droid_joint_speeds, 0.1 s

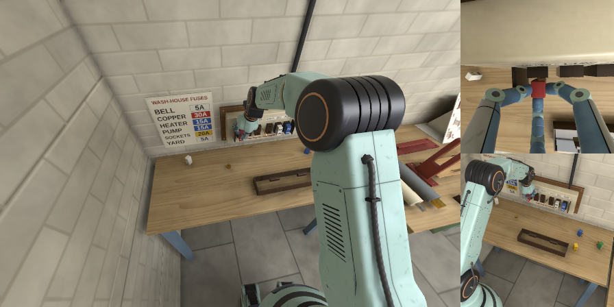R joints -8 33 81 10 37 116, 640 127 1010, 34 17 -93, -37 -88 -30, 14, tips 0 -16 145, 17 11 146, -8 5 143. Torso joints 286. Base. Head -3 48. Camera 49 206 1535, 67 -3 -75, -4 -100 0

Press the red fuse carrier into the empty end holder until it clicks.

[0.00, -0.02, 0.11, 0.08, -0.30, -0.10, 0.86, 0.000, 0.000, 0.000, 0.000, 0.000, 0.000, 0.000, 0.000, 0.000, 0.000, 0.000, 0.000, 0.00, 0.00, 0.00]
